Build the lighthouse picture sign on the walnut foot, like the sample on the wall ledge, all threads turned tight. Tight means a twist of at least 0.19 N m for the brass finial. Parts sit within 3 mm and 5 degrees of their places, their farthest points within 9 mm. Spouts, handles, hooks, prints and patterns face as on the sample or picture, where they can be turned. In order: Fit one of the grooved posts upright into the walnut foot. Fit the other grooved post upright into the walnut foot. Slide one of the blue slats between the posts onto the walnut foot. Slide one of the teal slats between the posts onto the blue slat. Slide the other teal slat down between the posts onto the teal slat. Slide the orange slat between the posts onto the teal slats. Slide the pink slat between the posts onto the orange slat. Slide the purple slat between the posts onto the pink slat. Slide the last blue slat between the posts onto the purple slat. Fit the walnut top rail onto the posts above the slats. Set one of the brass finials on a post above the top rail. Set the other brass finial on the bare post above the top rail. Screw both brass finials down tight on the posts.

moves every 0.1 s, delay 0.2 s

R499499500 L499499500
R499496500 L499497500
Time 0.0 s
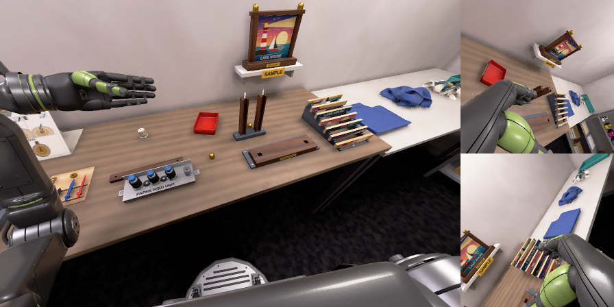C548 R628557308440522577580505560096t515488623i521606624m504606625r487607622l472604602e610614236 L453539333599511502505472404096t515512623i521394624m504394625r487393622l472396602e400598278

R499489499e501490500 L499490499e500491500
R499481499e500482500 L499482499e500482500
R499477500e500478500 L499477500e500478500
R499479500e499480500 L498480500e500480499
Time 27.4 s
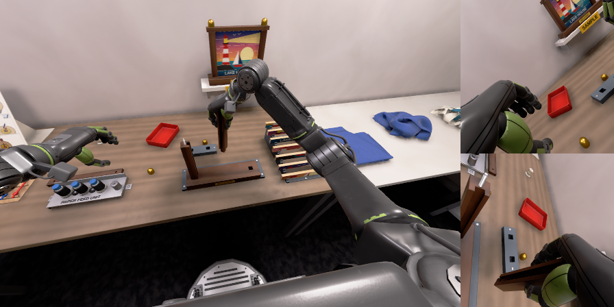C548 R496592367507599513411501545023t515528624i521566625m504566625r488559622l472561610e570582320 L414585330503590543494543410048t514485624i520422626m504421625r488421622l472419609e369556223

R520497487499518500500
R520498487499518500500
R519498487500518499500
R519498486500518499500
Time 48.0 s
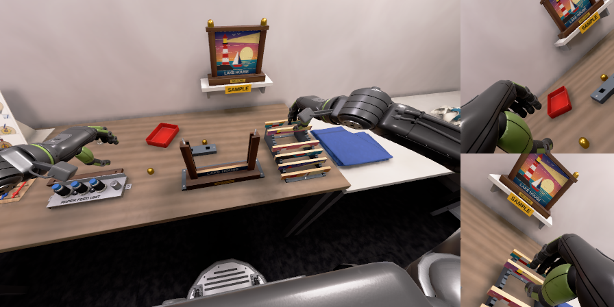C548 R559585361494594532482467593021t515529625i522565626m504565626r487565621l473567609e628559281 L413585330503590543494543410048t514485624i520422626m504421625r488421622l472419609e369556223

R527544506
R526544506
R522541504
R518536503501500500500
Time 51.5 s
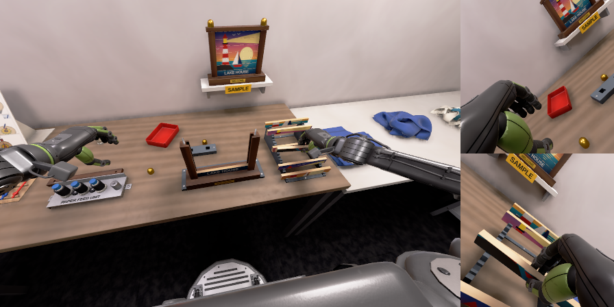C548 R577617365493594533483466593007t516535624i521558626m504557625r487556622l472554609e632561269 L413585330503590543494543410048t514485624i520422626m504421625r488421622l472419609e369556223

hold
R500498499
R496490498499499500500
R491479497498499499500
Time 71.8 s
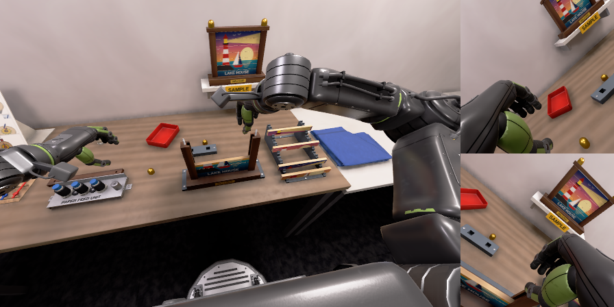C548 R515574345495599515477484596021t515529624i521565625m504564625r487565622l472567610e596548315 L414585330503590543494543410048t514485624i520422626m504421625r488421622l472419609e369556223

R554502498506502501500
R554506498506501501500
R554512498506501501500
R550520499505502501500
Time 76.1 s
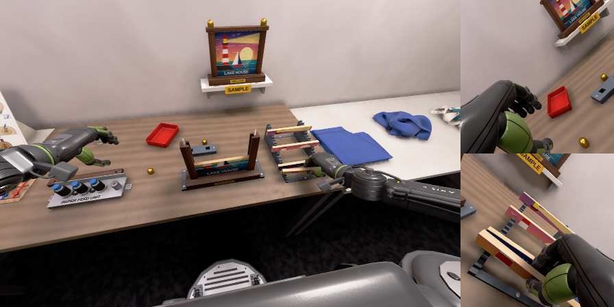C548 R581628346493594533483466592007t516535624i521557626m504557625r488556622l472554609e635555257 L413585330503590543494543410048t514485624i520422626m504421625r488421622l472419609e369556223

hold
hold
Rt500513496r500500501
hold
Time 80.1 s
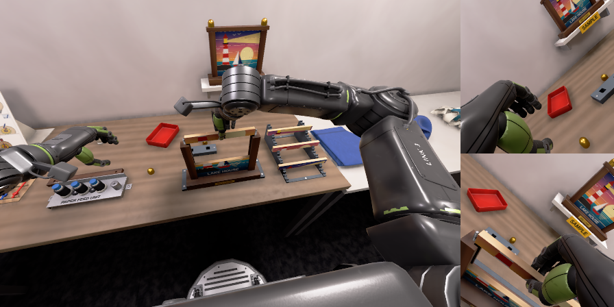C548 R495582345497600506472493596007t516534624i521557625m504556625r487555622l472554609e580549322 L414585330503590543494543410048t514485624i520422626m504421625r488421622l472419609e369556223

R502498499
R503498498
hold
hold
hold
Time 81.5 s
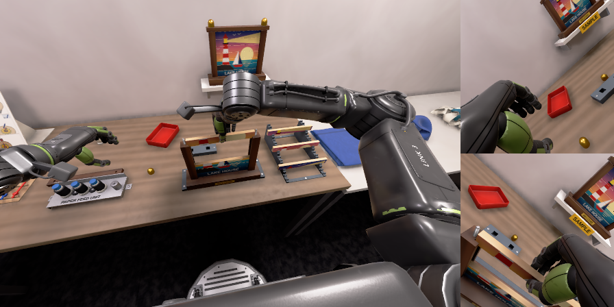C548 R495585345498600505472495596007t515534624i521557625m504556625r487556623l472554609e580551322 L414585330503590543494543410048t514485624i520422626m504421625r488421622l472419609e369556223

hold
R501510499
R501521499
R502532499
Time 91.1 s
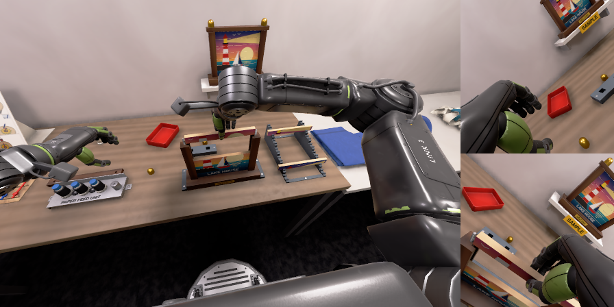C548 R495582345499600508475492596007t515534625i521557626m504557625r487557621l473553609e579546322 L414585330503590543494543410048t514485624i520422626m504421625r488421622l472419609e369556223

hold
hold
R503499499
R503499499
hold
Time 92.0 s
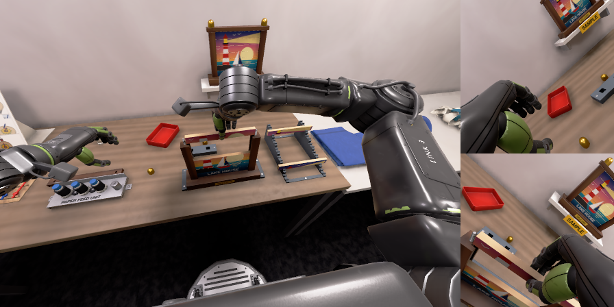C548 R495582345499600508475492596007t515534625i521557626m504557625r487557621l472553609e579546322 L414585330503590543494543410048t514485624i520422626m504421625r488421622l472419609e369556223

R501508499
R502505499
hold
hold
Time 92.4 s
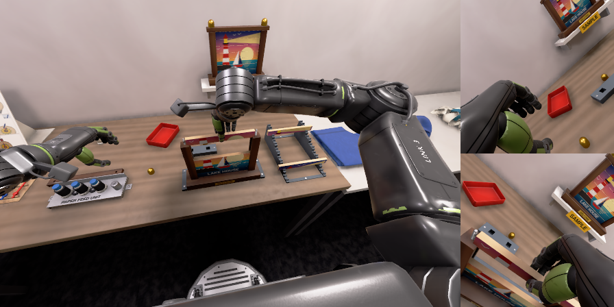C548 R495585345501600504476497597007t515535625i521557626m504557625r487557621l472553609e578547323 L414585330503590543494543410048t514485624i520422626m504421625r488421622l472419609e370556223

hold
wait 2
R501507499
R502516499
R502524499499500500500
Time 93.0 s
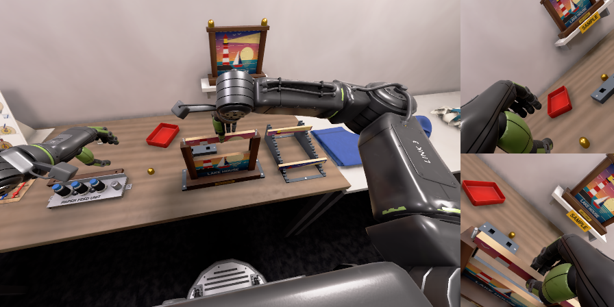C548 R495585345501600504476496597007t515535625i521557626m504557625r487557621l472553609e578547323 L414585330503590543494543410048t514485624i520422626m504421625r488421622l472419609e369556223

R501527499e499513501
R501525499e500509500
R501520499e500509500 Le500502501
R502514499
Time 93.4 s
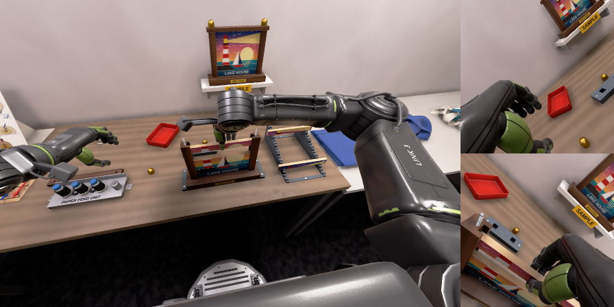C548 R495595345501600503476497597007t515535625i521557626m504557625r487557621l472553609e578553323 L414585330503590543494543410048t514485624i520422626m504421625r488421622l472419609e369556223

R501508499t499511497i499493498m500498499
R501508499t500504499i500498499m500499500r500499500
R501501499t500499500i500501500m500501500r500501500l500501500
R501490499t500497500i500503500m500503500r500503500l500504500
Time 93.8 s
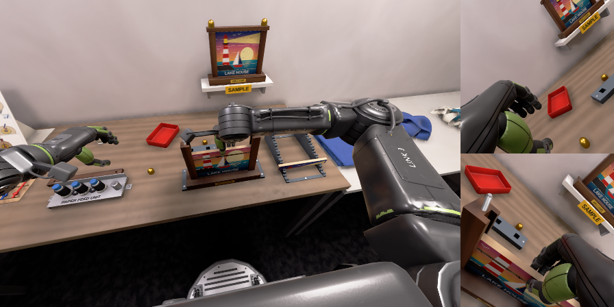C548 R495602345501600503476497597008t515534625i521557626m504557625r487557621l472553609e579556323 L414585330503590543494543410048t514485624i520422626m504421625r488421622l472419609e369556223

R501478499t500495500i500505500m500505500r500506500l500506500
R503465500t500495500i500507500m500506500r500507500l500512500
R506457502t500497500i500505500
R513454507502501501500i500502500l500507500e509477495
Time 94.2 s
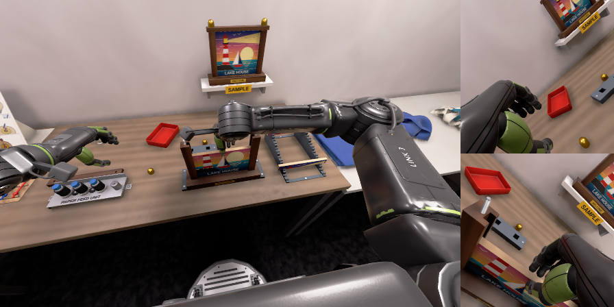C548 R495599345501600503476497597014t515531625i521560626m504560625r487560622l472556609e578554323 L414585330503590543494543410048t514485624i520422626m504421625r488421622l472419609e369556223

R521457511503501501500t500501500e516479492
R531466517505501501500e528486488
R539477521506501502500
R543487523506501502500
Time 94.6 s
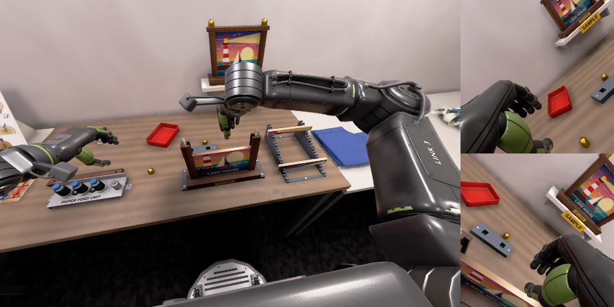C548 R500580348500600506477495597021t515528625i521565626m504564625r487565622l472566609e583545321 L414585330503590543494543410048t514485624i520422626m504421625r488421622l472419609e370556223

R544495525507501502500
R545499526507501502500
R545500525507501502500
R544500525507501502500
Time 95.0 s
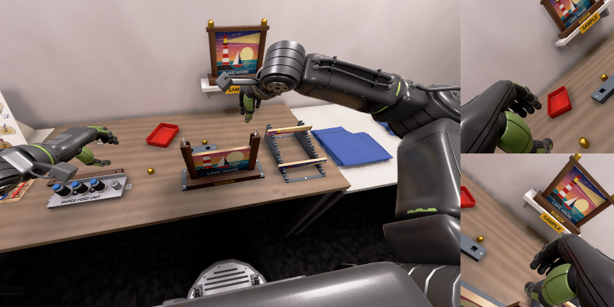C548 R517574359497599515479485597020t515529625i521564626m504564625r487565622l472566609e598546314 L414585330503590543494543410048t514485624i520422626m504421625r488421622l472419609e369556223

R544502525507501501500e528508476
R544507525507501501500
R542512524506501502500
R541518523504501502500
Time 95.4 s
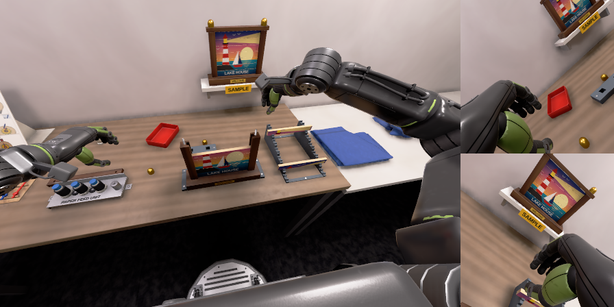C548 R536574371495597525481474595020t515529625i521564626m504564625r487565622l472566609e612551303 L414585330503590543494543410048t514485624i520422626m504421625r488421622l472419609e369556223

R538523522503501501500
R534529521503500500500
R531533519502500500500
R530536517
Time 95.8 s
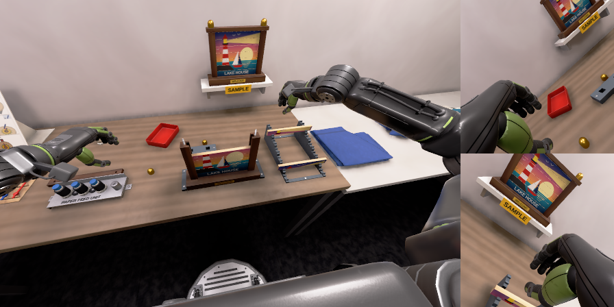C548 R554582382493595531483468593020t515529625i521564626m504564625r487565622l472566609e620556295 L413585330503590543494543410048t514485624i520422626m504421625r488421622l472419609e369556223

R528537516
R524535514e501507498
R519531511501500500500e499505501
R511523506
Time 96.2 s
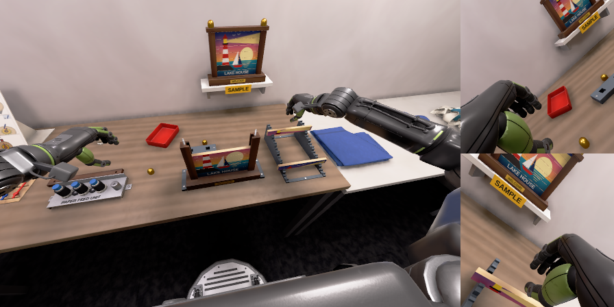C548 R567598391493594533483467593020t515529625i521564626m504564625r487565622l472566609e622561291 L414585330503590543494543410048t514485624i520422626m504421625r488421622l472419609e369556223

R503517501
R500509499
hold
hold
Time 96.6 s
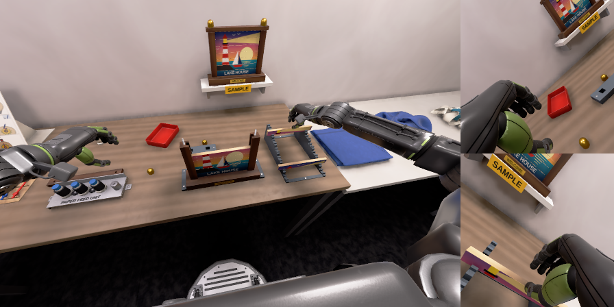C548 R572610394493594533483466592020t515529625i521564626m504564625r487565622l472566609e621563291 L414585330503590543494543410048t514485624i520422626m504421625r488421622l472419609e369556223

hold
hold
R499498499
R498498499
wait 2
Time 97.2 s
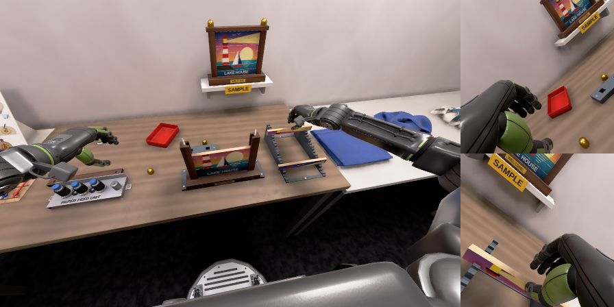C548 R572610394493594533483466592020t515529625i521564626m504564625r487565622l472566609e621564292 L413585330503590543494543410048t514485624i520422626m504421625r488421622l472419609e369556223

hold
R500507499
R500514499t500507500i500494500m500495500r500495500l500494500
R501516499
R500514500t500507500i500494500m500495500r500495500l501494500
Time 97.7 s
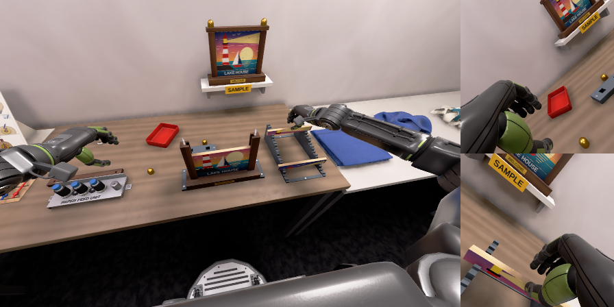C548 R572611394493594533483466592020t515529625i521564626m504564625r487565622l472566609e621564292 L414585330503590543494543410048t514485624i520422626m504421625r488421622l472419609e369556223

R500508500t500506500m500495500r500495500l501494500
Rt500506498i500497499m500499499r500499500
Rt501511496i499494498m500499499r501498499
Rt502516494i499492497m500498498r501497499
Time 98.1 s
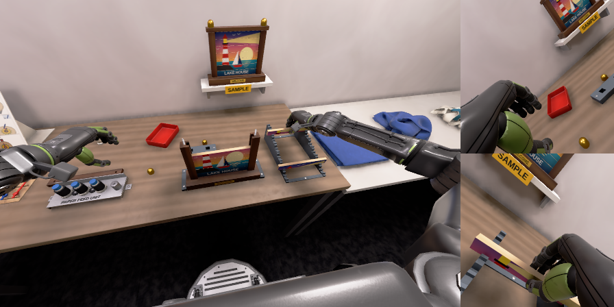C548 R572617394493594533483466592010t515534626i521559626m504559626r487560622l473559609e621566292 L414585330503590543494543410048t514485624i520422626m504421625r488421622l472419609e369556223

R500499499
R500498499t501516495i500491497m500496499r500497499l500499500
R500493499
R500487499r500497499
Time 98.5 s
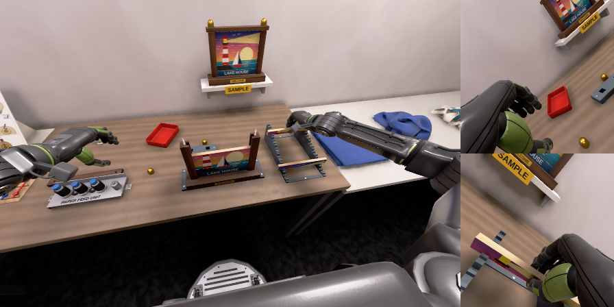C548 R572618394493594533483466592008t515536625i521558626m504559625r488559622l473556609e621566292 L414585330503590543494543410048t514485624i520422626m504421625r488421622l472419609e369556223

R500480499i499492497
R500477499
R500479499
R500484499
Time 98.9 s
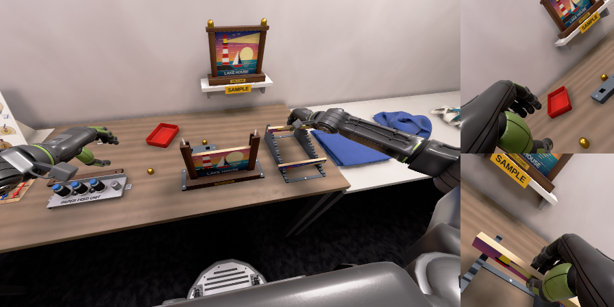C548 R572613394493594533483466592008t515536625i521558626m504559625r487558622l473555609e621565292 L414585330503590543494543410048t514485624i520422626m504421625r488421622l472419609e369556223

R500490499
hold
hold
hold
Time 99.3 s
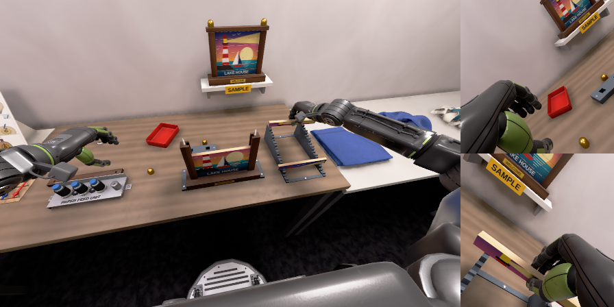C548 R572606394493594533483466592008t515536625i521559626m504559625r487558622l473555609e622563292 L414585330503590543494543410048t514485624i520422626m504421625r488421622l472419609e369556223

R496491494499500500500
R491482489497499500500
R486472484496499499500
R482466480495498498500
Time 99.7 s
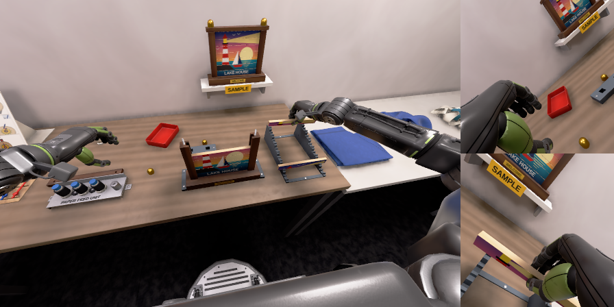C548 R570604393493594532482467593008t515536625i521559626m504559625r487558622l473555609e622562291 L413585330503590543494543410048t514485624i520422626m504421625r488421622l472419609e369556223

R479461477494498498500e499484503
R478460476493498499500e497483505 Le500499500
R477461476493498499500e494485508
R475464475494497499500e492487510
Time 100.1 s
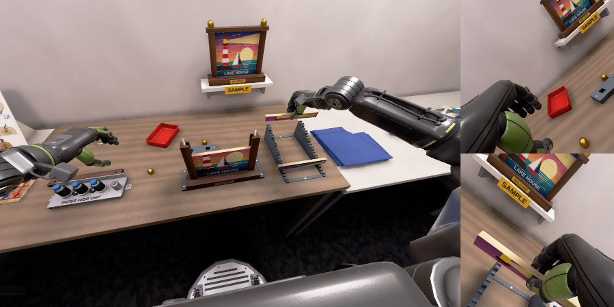C548 R563590384494597524479475595008t515536625i521559626m504559625r487558622l473555609e622558292 L413585330502590543494543410048t514485624i520422626m504421625r488421622l472419609e369556223

R469468474495498499500e489486513
R464475474496499499500e486486516
R460484475497499499500e483487518
R457490476
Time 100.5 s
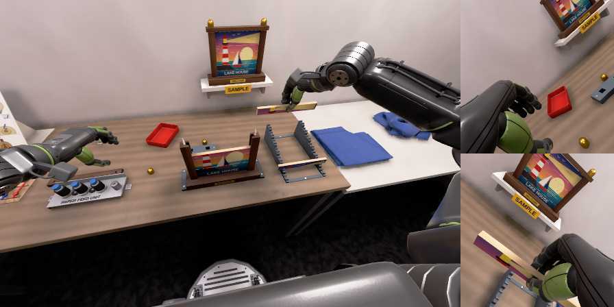C548 R550575373496599516476484596008t515536625i521559626m504559625r487558622l473555609e619551296 L414585330503590543494543410048t514485624i520422626m504421625r488421622l472419609e369556223

R456496477
R455497477
R454498477
R454498477
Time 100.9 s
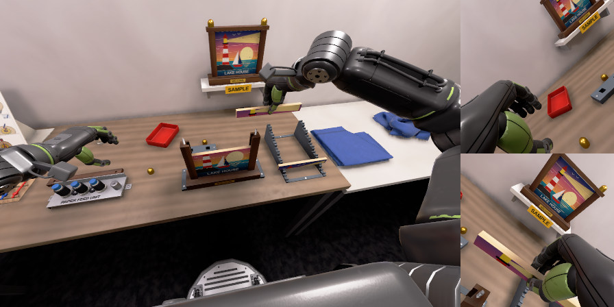C548 R531571362496599514475485596007t515536625i521559626m504559625r487558622l473555609e611546304 L414585330503590543494543410048t514485624i520422626m504421625r488421622l472419609e369556223

R455499477e465487521
R455499477
R457500478
R461503479
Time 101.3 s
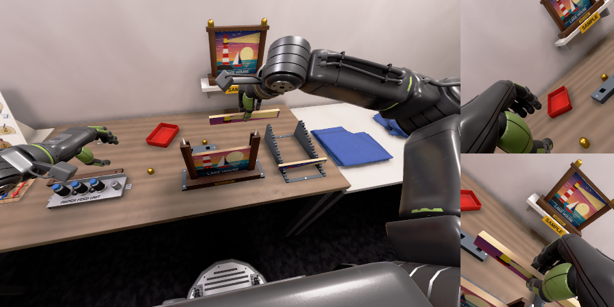C548 R511571352497599514476485596007t515536625i521559626m504559625r487558622l473555609e597542313 L414585330503590543494543410048t514485624i520422626m504421625r488421622l472419609e369556223

R472512485
R484521491
R494522495
R500516498
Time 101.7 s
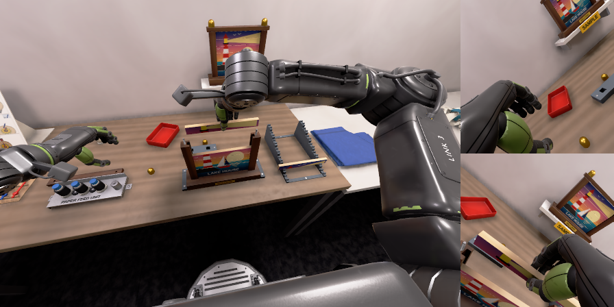C548 R496575345497599514476485596007t515536625i521559626m504559625r487558622l473555609e582540320 L414585330503590543494543410048t514485624i520422626m504421625r488421622l472419609e370556223

R502509499
hold
hold
hold
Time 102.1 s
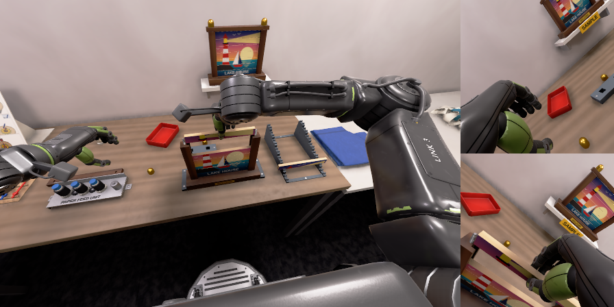C548 R495581344497599514475485596007t515536625i521559626m504559625r487558622l473555609e580544322 L414585330503590543494543410048t514485624i520422626m504421625r488421622l472419609e369556223

hold
hold
R503499500
hold
hold
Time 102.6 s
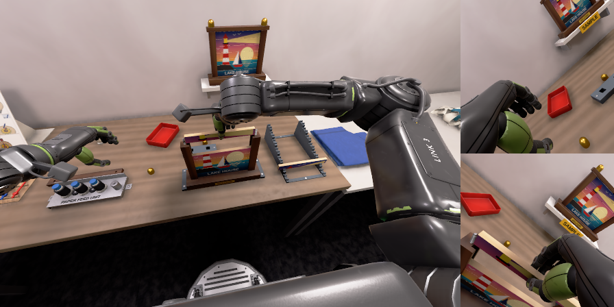C548 R495581344497599514475485596007t515536625i521559626m504559625r487558622l473555609e580544322 L414585330503590543494543410048t514485624i520422626m504421625r488421622l472419609e369556223

hold
R501502498499499500500e501497499
R501505498t500515494r500498499e501500500
R502506499
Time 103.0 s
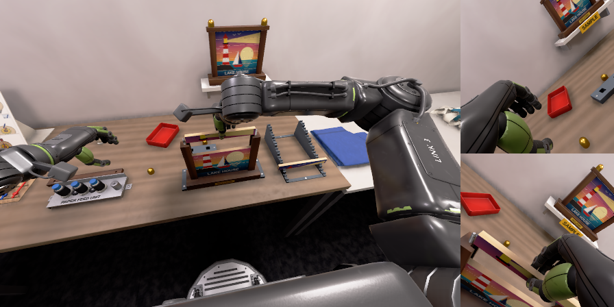C548 R495582344497599514475486596007t515536625i521559626m504559625r487558622l473555609e580544322 L414585330503590543494543410048t514485624i520422626m504421625r488421622l472419609e369556223

R502506499
R501504499
hold
hold
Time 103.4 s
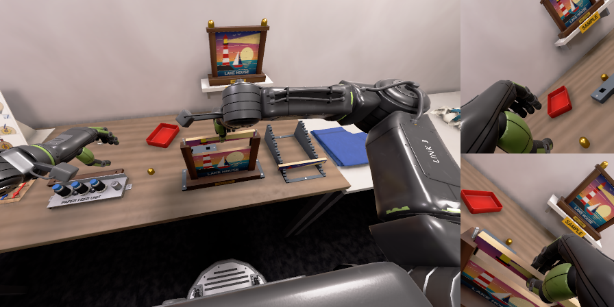C548 R495585344497599513475486596007t515536624i521559626m504558625r487558621l473555609e581545322 L414585330503590543494543410048t514485624i520422626m504421625r488421622l472419609e369556223

hold
R501507499
R502516499
R502520499501500501500
R501519499
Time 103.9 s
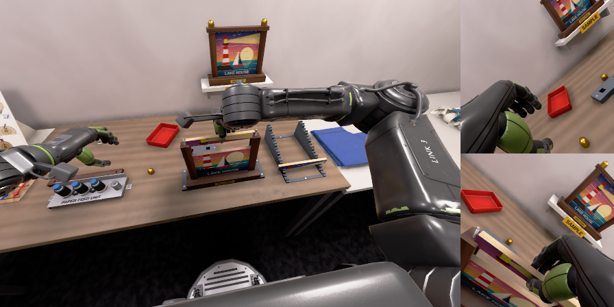C548 R495586344497599513475486596007t515536624i521558626m504558625r487558621l473555609e581546322 L414585330503590543494543410048t514485624i520422626m504421625r488421622l472419609e369556223

R501515499
R501511499t499511496i500494498m500498499r500499500
R501506499t500504499i500498500m500499500
Rt500499500i500501500m500501500r500501500l500501500
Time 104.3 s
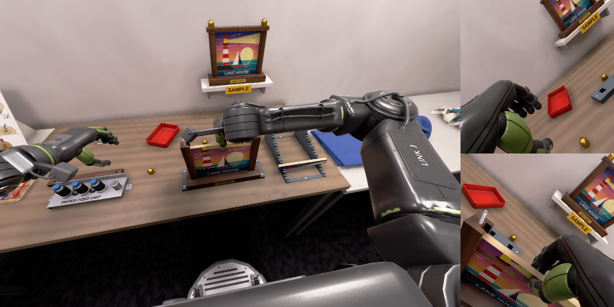C548 R495595344496599514475485596007t515536624i521559626m504558625r487558621l473555609e581551322 L414585330503590543494543410048t514485624i520422626m504421625r488421622l472419609e369556223

R501490499t500497500i500503500m500503500r500503500l500504500
R503478499t500495500i500505500m500505500r500506500l500506500e502485498
R507466500t500494500i500505500m500505500l499510500e506478496
R513460500501500500500t500496500i500503500m500503500r500504500l500508500
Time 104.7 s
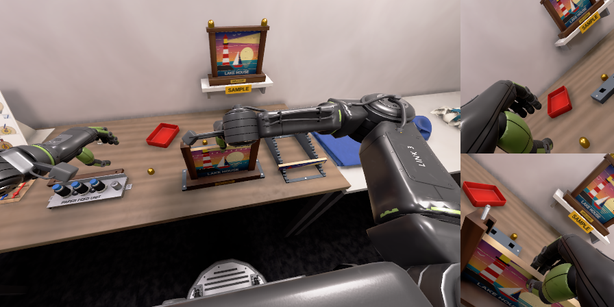C548 R495595344496599514475485596011t515534625i521560626m504560625r487559622l473557609e581552322 L414585330503590543494543410048t514485624i520422626m504421625r488421622l472419609e369556223

R525461502503501501500
R537469503503501501500l500502500
R545479504504502501500
R549489504504502501500
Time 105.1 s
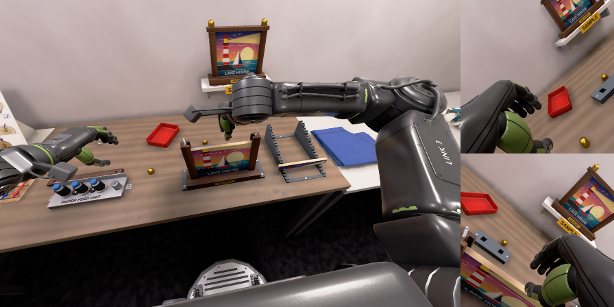C548 R501580345495599516475483595021t515529625i521565626m504564625r487565622l473566609e587543319 L414585330503590543494543410048t514485624i520422626m504421625r488421622l472419609e370556223

R550496505504502501500e547507469
R551499505504502501500
R551500505505502500500t500501500
R551502505505501500500
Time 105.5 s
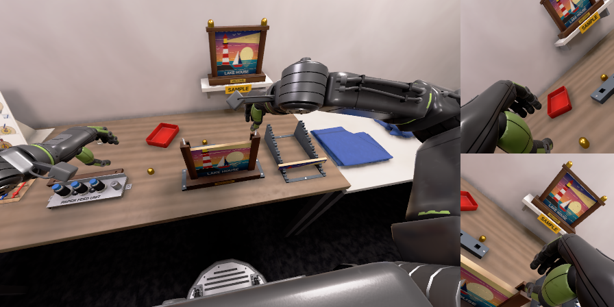C548 R521574348494597522478477595021t515529624i521565626m504564625r487565622l473567609e606544308 L414585330503590543494543410048t514485624i520422626m504421625r488421622l472419609e369556223

R550508504504501501500
R549513504504502501500
R545521504
R541527504502501500500
